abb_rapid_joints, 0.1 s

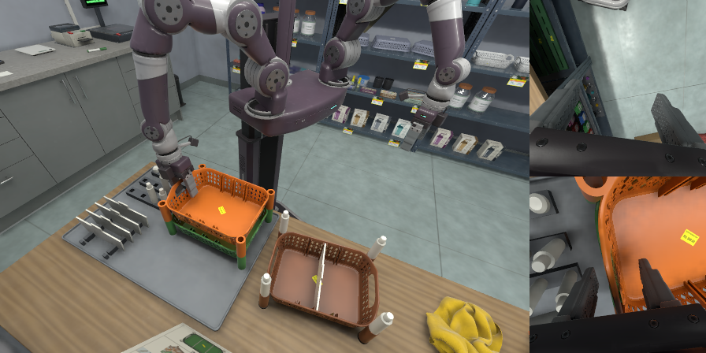R joints 104 32 35 104 31 19 -67, 24 -487 121, 19 7 -98, 90 37 20, 54. L joints -5 17 28 101 0 35 5, 424 158 253, 0 0 -100, 0 100 0, 94. Torso joints 832. Base. Camera 567 -671 680, -52 51 -68, 67 74 5
T_ROB_R: MoveAbsJ [104.2,32.1,34.6,103.6,31.2,19.0,-67.1], vmax, fine, tool0;
T_ROB_R: g_MoveTo 53.8;
T_ROB_L: MoveAbsJ [-4.7,16.5,27.7,100.7,-0.1,35.2,4.7], vmax, fine, tool0;
T_ROB_L: g_MoveTo 94.0;
Set_torso [832.3];
Set_base [0.0,0.0,0.0];

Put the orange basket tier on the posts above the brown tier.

T_ROB_R: MoveAbsJ [104.3,32.2,34.5,103.7,31.0,19.0,-66.9], vmax, fine, tool0;
T_ROB_R: g_MoveTo 13.8;
T_ROB_L: MoveAbsJ [-4.8,16.5,27.7,100.7,-0.1,35.2,4.8], vmax, fine, tool0;
Set_base [0.0,-0.1,0.0];
